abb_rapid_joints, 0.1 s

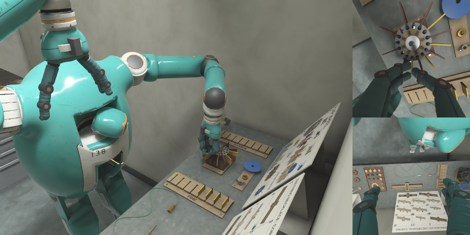R joints 119 63 -45 114 134 -115 5, 270 -140 436, 0 1 -100, 0 100 1, 126, tips 0 -75 146, 12 74 147, -12 74 147. L joints 62 75 -53 122 -94 94 36, 361 279 82, -9 5 -99, 90 -42 -10, 0, tips 0 9 145, 12 -7 147, -12 -7 147. Torso joints 473. Base. Camera 742 -399 660, -54 69 -48, 79 61 -2
T_ROB_R: MoveAbsJ [118.5,63.1,-44.8,114.0,134.5,-115.0,4.6], vmax, fine, tool0;
T_ROB_R: g_MoveTo 126.1;
T_ROB_R: Set_thumb [0.0,-74.9,145.6];
T_ROB_R: Set_index [11.5,73.6,146.7];
T_ROB_R: Set_middle [-11.5,73.6,146.7];
T_ROB_L: MoveAbsJ [61.6,74.8,-52.6,122.4,-93.7,93.7,35.7], vmax, fine, tool0;
T_ROB_L: g_MoveTo 0.0;
T_ROB_L: Set_thumb [0.0,8.8,145.2];
T_ROB_L: Set_index [11.5,-7.0,146.9];
T_ROB_L: Set_middle [-11.5,-6.6,146.8];
Set_torso [472.9];
Set_base [0.0,0.0,0.0];

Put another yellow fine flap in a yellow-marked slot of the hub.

T_ROB_L: MoveAbsJ [62.1,75.1,-52.1,122.5,-92.8,94.2,35.8], vmax, fine, tool0;
T_ROB_L: g_MoveTo 1.8;
T_ROB_L: Set_thumb [0.0,10.7,144.1];
T_ROB_L: Set_index [11.5,-9.4,145.8];
T_ROB_L: Set_middle [-11.5,-9.1,145.7];
Set_base [-0.1,0.2,0.0];
